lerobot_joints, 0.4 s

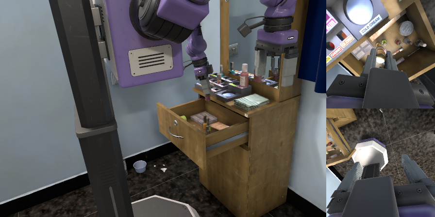R joints 153 47 26 135 -47 -69 77, 366 -214 919, 0 0 -100, 0 -100 0, 94. L joints 124 17 1 120 3 5 -59, 410 255 715, 17 -13 -98, -63 -78 0, 23. Torso joints 700. Base. Camera -116 -764 1159, 26 87 -41, 94 -33 -9
{"right_j1.pos": 153.4, "right_j2.pos": 46.7, "right_j3.pos": 26.0, "right_j4.pos": 134.8, "right_j5.pos": -46.6, "right_j6.pos": -69.3, "right_j7.pos": 77.0, "right_grip.pos": 100, "left_j1.pos": 124.0, "left_j2.pos": 17.0, "left_j3.pos": 1.0, "left_j4.pos": 120.2, "left_j5.pos": 2.7, "left_j6.pos": 5.5, "left_j7.pos": -58.6, "left_grip.pos": 24, "t1.pos": 699.9, "forward.pos": 0.0, "left.pos": 0.0, "turn_left.pos": 0.0}

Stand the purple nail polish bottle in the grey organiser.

{"right_j1.pos": 153.4, "right_j2.pos": 46.6, "right_j3.pos": 26.1, "right_j4.pos": 134.8, "right_j5.pos": -46.5, "right_j6.pos": -69.3, "right_j7.pos": 77.0, "right_grip.pos": 100, "left_j1.pos": 127.3, "left_j2.pos": 20.9, "left_j3.pos": -0.5, "left_j4.pos": 102.3, "left_j5.pos": 2.5, "left_j6.pos": -21.5, "left_j7.pos": -60.4, "left_grip.pos": 0, "t1.pos": 699.7, "forward.pos": -0.1, "left.pos": 0.0, "turn_left.pos": 0.0}
